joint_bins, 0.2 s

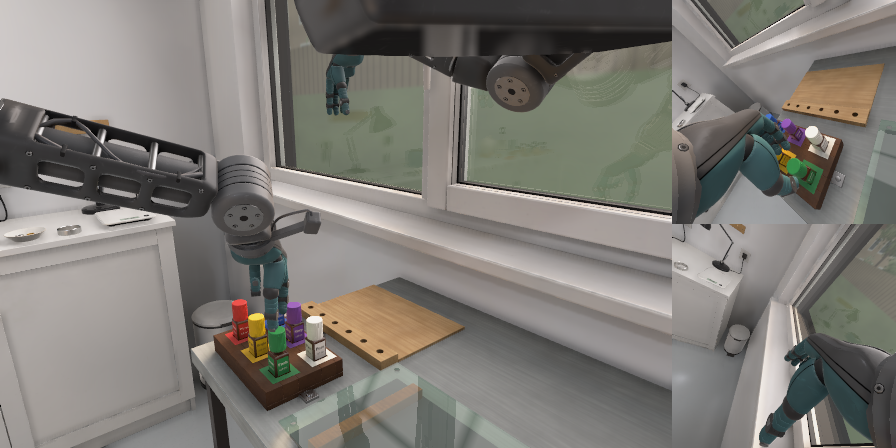R joints 58 8 -43 79 20 -90 39, 672 -44 421, 0 0 -100, 100 1 0, 96, tips 15 -12 123, 21 106 124, 4 106 125, -13 107 122. L joints 27 64 -90 133 -8 -61 82, 272 176 133, -5 2 -100, -97 23 6, 42, tips 15 -18 124, 24 -74 125, 6 -76 126, -10 -40 66. Torso joints 493. Camera -325 234 432, 93 -25 -27, -26 -96 -3

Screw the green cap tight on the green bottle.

128 128 128 128 128 128 128 255 128 128 128 128 128 128 128 128 128 128 128 128 112 106 138 121 117 76 176 98 128 127 128 128 128 128 128 130 128 128 128 128 128
